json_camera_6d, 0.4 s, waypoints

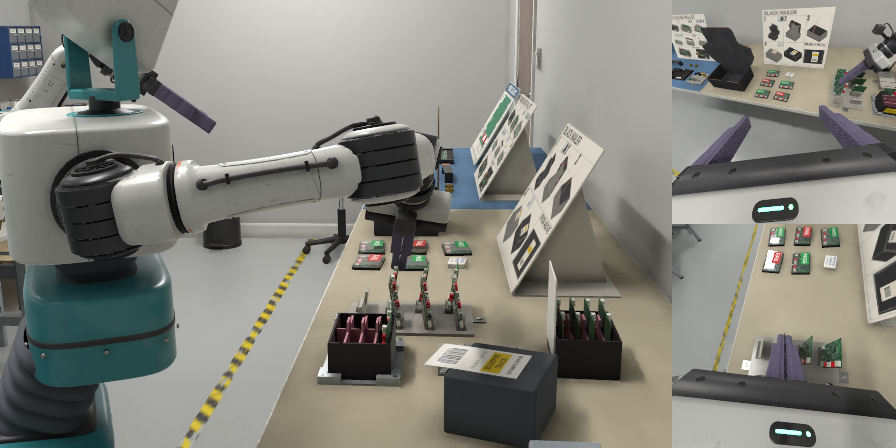R 108 63 1425, -4 65 76, 98 16 -8, 1. L -249 -193 1567, 78 54 33, 25 21 -94, 128. Base. Camera 474, -2 -97 -22
{"right": {"position": [0.108, 0.063, 1.425], "rotation": [0.179, -0.747, 0.641, 0.983, 0.163, -0.085], "gripper": 0.001}, "left": {"position": [-0.249, -0.193, 1.567], "rotation": [0.574, -0.818, -0.027, 0.255, 0.210, -0.944], "gripper": 0.128}, "base": [0.000, 0.000, 0.000]}

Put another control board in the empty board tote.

{"right": {"position": [0.117, -0.009, 1.402], "rotation": [0.179, -0.747, 0.641, 0.983, 0.163, -0.086], "gripper": 0.000}, "left": {"position": [-0.249, -0.193, 1.567], "rotation": [0.574, -0.818, -0.027, 0.255, 0.210, -0.944], "gripper": 0.128}, "base": [0.000, 0.000, 0.000]}
